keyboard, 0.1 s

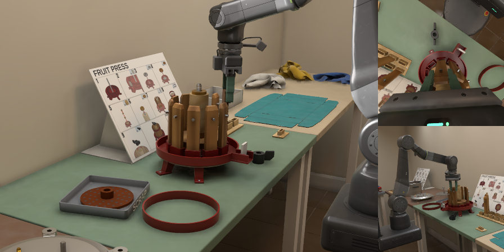R 117 333 1442, 0 100 0, 14 0 -99, 33. Base. Camera 542, 1 28 96, 100 -2 0

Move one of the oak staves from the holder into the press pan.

> a1 f3 x33
